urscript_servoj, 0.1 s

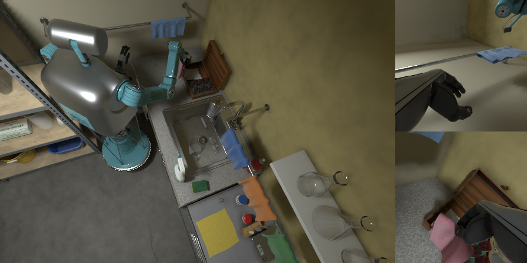R joints 49 13 -17 89 1 -105 45, 581 -263 163, -4 9 -100, 81 -58 -8, 0, tips 15 46 122, 20 58 126, 3 54 124. L joints 0 12 -48 109 65 62 -82, 427 101 191, 97 21 -11, -11 -2 -99, 33, tips 15 -23 124, 21 -71 125, 4 -71 125. Torso joints 411. Base. Camera -368 -679 1278, 42 6 -91, 45 -88 15
servoj([0.8489, 0.2332, -0.2933, 1.5496, 0.0256, -1.8370, 0.7939]) # right
rq_move(255) # right
set_thumb([0.015, 0.046, 0.122]) # right
set_index([0.020, 0.058, 0.126]) # right
set_middle([0.003, 0.054, 0.124]) # right
servoj([-0.0061, 0.2171, -0.8414, 1.9052, 1.1257, 1.0871, -1.4274]) # left
rq_move(168) # left
set_thumb([0.015, -0.023, 0.124]) # left
set_index([0.021, -0.071, 0.125]) # left
set_middle([0.004, -0.071, 0.125]) # left
set_torso([0.411])
set_base([0.000, 0.000, 0.0000])

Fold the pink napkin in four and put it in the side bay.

servoj([0.8313, 0.2354, -0.2919, 1.5277, 0.0240, -1.7993, 0.7955]) # right
set_thumb([0.018, 0.065, 0.112]) # right
set_index([0.020, 0.038, 0.117]) # right
set_middle([0.005, 0.047, 0.121]) # right
set_thumb([0.015, -0.024, 0.124]) # left
set_base([0.000, 0.000, 0.0001])
